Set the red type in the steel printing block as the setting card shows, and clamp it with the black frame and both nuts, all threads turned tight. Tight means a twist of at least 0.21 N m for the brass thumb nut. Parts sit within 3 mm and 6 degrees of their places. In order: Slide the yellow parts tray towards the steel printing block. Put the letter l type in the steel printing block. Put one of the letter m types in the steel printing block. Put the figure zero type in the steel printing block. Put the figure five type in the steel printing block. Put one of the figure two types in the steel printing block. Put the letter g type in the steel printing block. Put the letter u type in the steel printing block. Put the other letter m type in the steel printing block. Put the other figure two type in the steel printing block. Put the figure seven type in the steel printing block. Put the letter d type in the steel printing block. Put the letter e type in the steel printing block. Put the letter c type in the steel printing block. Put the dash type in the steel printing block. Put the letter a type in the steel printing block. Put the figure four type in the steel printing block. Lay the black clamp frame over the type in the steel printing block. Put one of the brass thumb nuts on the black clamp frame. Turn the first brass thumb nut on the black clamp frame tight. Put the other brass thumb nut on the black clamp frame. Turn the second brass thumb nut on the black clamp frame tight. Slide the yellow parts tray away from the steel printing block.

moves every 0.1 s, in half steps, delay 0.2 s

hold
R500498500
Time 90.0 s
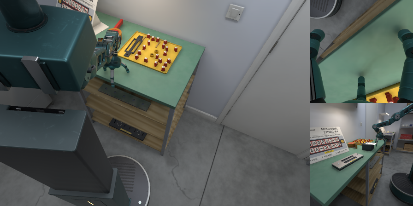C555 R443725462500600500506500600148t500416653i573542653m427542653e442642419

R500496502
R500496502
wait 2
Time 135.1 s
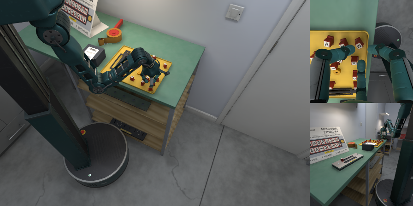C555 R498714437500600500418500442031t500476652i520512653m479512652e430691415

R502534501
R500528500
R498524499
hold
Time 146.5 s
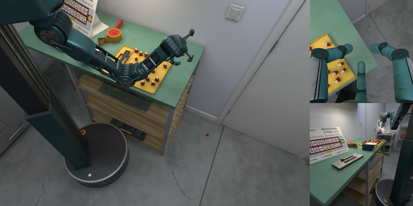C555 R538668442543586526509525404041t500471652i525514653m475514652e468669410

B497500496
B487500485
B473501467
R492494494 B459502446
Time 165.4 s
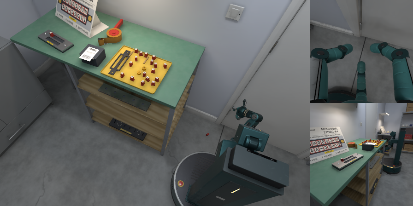C555 R688845473509586549577525442041t500471652i525514653m475514652e665846400

hold
hold
R488534502489502506500
R476570504478502510500
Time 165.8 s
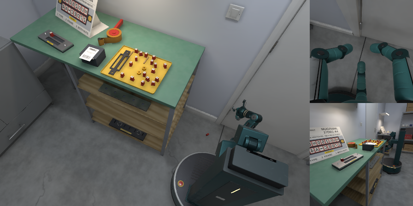C555 R688846473509587549577525441041t500471652i525514653m475514652e665847400

R467598508472502512500
R460614506468504511500
R455624503468506511500
R453622504472506510500
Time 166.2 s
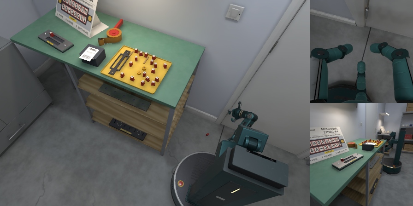C555 R680869474502596528574517434041t500471652i525514653m475514652e658850401

R452622502475504507500
R449622501478504504500
R449622499484506502500
R448620497487506500500
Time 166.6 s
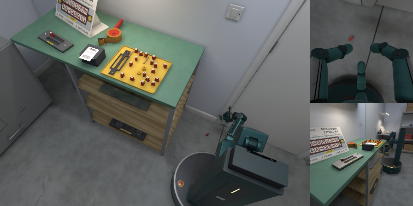C555 R670893474498599510571509430041t500471652i525514653m475514652e651854401

R449618495489506500500
R451614494491506499500
R457592494497504497500
R468568494498502494500
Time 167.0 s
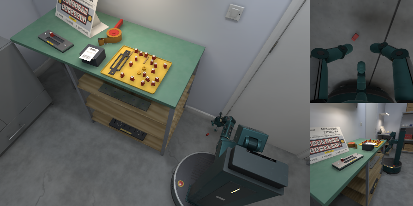C555 R658922472498600500567501426041t500471652i525514653m475514652e644857400

R482536498
hold
hold
hold
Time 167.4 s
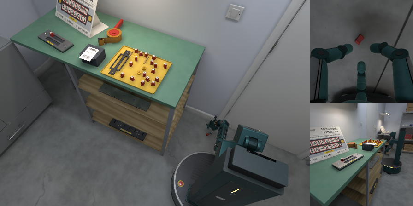C555 R655929472500600500567499425041t500471652i525514653m475514652e641858399

hold
hold
hold
R501500502
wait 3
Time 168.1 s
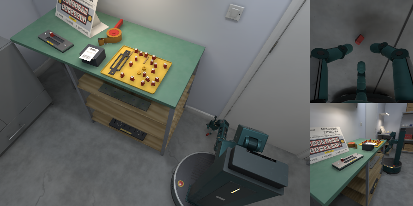C555 R655929472500600500567500425041t500471652i525514653m475514652e641858399

R497508499497526499500t500504500i496498499m504498500
R496518499496554499500
R493530498496574501500t500504500
R491536499498584501500i495497499m503498499
R492542496503568501500i499499500m501500500
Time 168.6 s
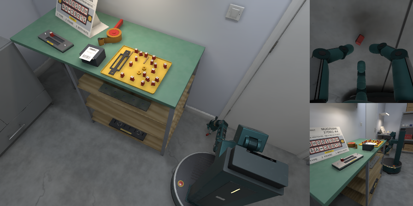C555 R654931472500600497544498410034t500475652i522513652m478513652e638860397

R497540499504544501500t500502499i497498499m503498499
R499526498502522499500t500500501i501501501m500500501
R498508501502506499500
Rt500499501
